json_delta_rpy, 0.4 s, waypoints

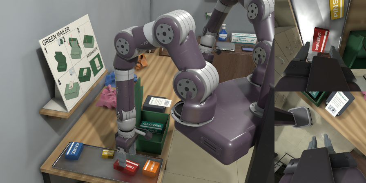R 444 -244 246, 0 26 -97, 100 0 0, 28. L 305 272 66, -1 -1 -100, 46 -89 0, 70. Base. Camera -405 717 841, 72 -50 -49, -57 -82 0

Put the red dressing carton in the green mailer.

{"right": {"position": {"x": -0.7, "y": -0.6, "z": 0.0}, "rotation": {"roll": 0.1, "pitch": 0.0, "yaw": 0.0}}, "left": {"position": {"x": 0.9, "y": 3.6, "z": -40.8}, "rotation": {"roll": 0.6, "pitch": -0.1, "yaw": -0.2}}}
